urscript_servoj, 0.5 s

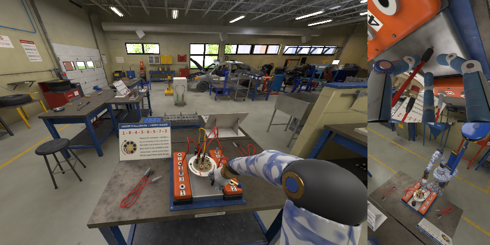R joints 9 21 20 118 12 21 -138, 538 114 123, 35 24 -90, -69 72 -8, 32, tips 0 -24 147, 21 12 147, -21 12 147. Torso joints 558. Base. Camera 28 174 752, 86 22 -46, 25 -97 0
servoj([0.1612, 0.3617, 0.3436, 2.0524, 0.2132, 0.3584, -2.4047])
rq_move(198)
set_thumb([0.000, -0.024, 0.147])
set_index([0.021, 0.012, 0.147])
set_middle([-0.021, 0.012, 0.147])
set_torso([0.558])
set_base([0.000, 0.000, 0.0000])

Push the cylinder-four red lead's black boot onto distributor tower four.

servoj([0.1258, 0.4579, 0.3246, 2.0282, 0.1855, 0.2822, -2.3854])
rq_move(197)
set_base([0.000, 0.000, -0.0002])
